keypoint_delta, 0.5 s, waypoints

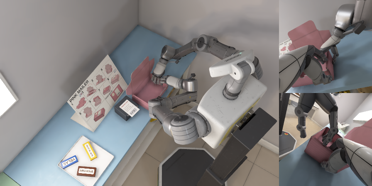R 142 1725 1159, -10 98 -16, -52 -19 -83, 3, tips 17 39 133, 25 58 135, 6 58 135, -11 58 131. L 207 1672 1113, -20 93 31, 89 31 -33, 51, tips 13 -18 134, 25 -87 136, 7 -84 135, -12 -84 131. Base. Camera 2527, 1 85 53, 100 -1 0

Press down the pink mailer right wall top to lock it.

R500500500502500502498498495t500499500i499501500m500501500r500501500 L495509504492497497518510487t500500499i499509500 B500500500
